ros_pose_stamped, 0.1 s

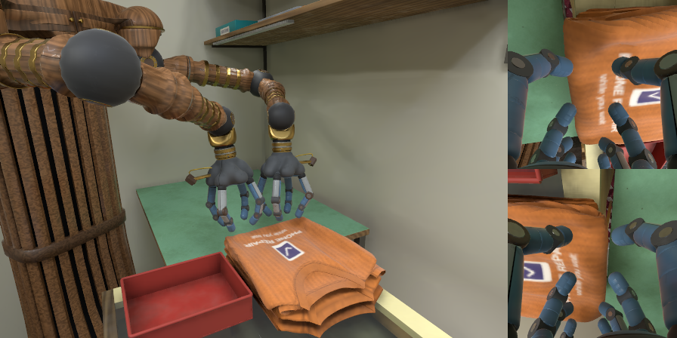R 509 131 987, 17 -3 -98, -17 98 -6, 70, tips 0 -45 179, 44 0 179, 0 45 179, -45 0 178. L 601 242 985, 9 -15 -99, 98 17 6, 70, tips 0 45 179, 44 0 179, 0 -45 179, -44 0 179. Base. Camera 970 -569 1377, -48 83 -28, 87 49 -3
right_pose: {position: {x: 0.5088, y: 0.1306, z: 0.9867}, orientation: {x: -0.088, y: 0.992, z: -0.022, w: 0.086}}
right_gripper: {position: 0.0704}
right_thumb: {thumb_x: 0.0000, thumb_y: -0.0450, thumb_z: 0.1789}
right_index: {index_x: 0.0443, index_y: -0.0001, index_z: 0.1792}
right_middle: {middle_x: -0.0003, middle_y: 0.0450, middle_z: 0.1789}
right_ring: {ring_x: -0.0446, ring_y: 0.0000, ring_z: 0.1784}
left_pose: {position: {x: 0.6010, y: 0.2419, z: 0.9853}, orientation: {x: 0.642, y: 0.762, z: -0.027, w: 0.082}}
left_gripper: {position: 0.0700}
left_thumb: {thumb_x: 0.0000, thumb_y: 0.0447, thumb_z: 0.1791}
left_index: {index_x: 0.0443, index_y: 0.0000, index_z: 0.1787}
left_middle: {middle_x: -0.0002, middle_y: -0.0449, middle_z: 0.1786}
left_ring: {ring_x: -0.0444, ring_y: 0.0000, ring_z: 0.1788}
base: {forward: 0.0000, left: 0.0000, turn_left: 0.000}

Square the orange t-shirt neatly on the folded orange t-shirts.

right_pose: {position: {x: 0.5017, y: 0.1363, z: 0.9933}, orientation: {x: -0.089, y: 0.987, z: -0.053, w: 0.123}}
right_gripper: {position: 0.0705}
right_thumb: {thumb_x: 0.0000, thumb_y: -0.0452, thumb_z: 0.1792}
right_index: {index_x: 0.0444, index_y: -0.0002, index_z: 0.1791}
right_middle: {middle_x: -0.0003, middle_y: 0.0452, middle_z: 0.1789}
right_ring: {ring_x: -0.0448, ring_y: 0.0000, ring_z: 0.1783}
left_pose: {position: {x: 0.5910, y: 0.2489, z: 0.9921}, orientation: {x: 0.640, y: 0.757, z: -0.024, w: 0.126}}
left_gripper: {position: 0.0701}
left_thumb: {thumb_x: 0.0000, thumb_y: 0.0444, thumb_z: 0.1783}
left_index: {index_x: 0.0445, index_y: 0.0000, index_z: 0.1787}
left_middle: {middle_x: -0.0002, middle_y: -0.0447, middle_z: 0.1784}
left_ring: {ring_x: -0.0444, ring_y: 0.0000, ring_z: 0.1785}
base: {forward: 0.0000, left: 0.0001, turn_left: 0.000}
